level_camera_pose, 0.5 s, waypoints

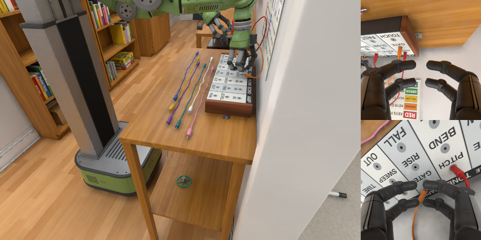R 224 354 754, 10 99 -11, 73 0 68, 8, tips 18 -13 131, 18 11 130, -18 11 130, -18 -11 130. L 214 296 1034, 69 64 -34, 44 1 90, 16, tips 18 16 131, 18 -16 131, -18 -16 130, -18 16 131. Base. Camera 1183, -3 61 79, 100 4 0
R556589438510599489573500568008t500500500i500500500m500500500r500500500 L553574509569564466544501590016t500500500i500500500m500500500r500500500 B500500500

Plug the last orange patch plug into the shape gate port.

R558590438508599492572500569027t500492500i500510501m500510501r500490501 Lm500499500
